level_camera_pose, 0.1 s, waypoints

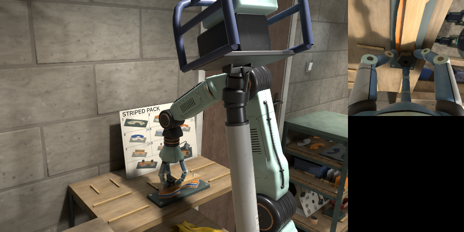R 1 558 1053, 1 100 0, 31 0 -95, 40, tips 0 -28 147, 25 14 146, -24 14 146. Base. Camera 1480, 1 27 96, 100 -2 0
R500640513501600500531500405040t500500500i500500500m500500500 B500500500

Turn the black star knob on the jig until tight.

R500640513501600500528500404030t500505500i495497500m504498500
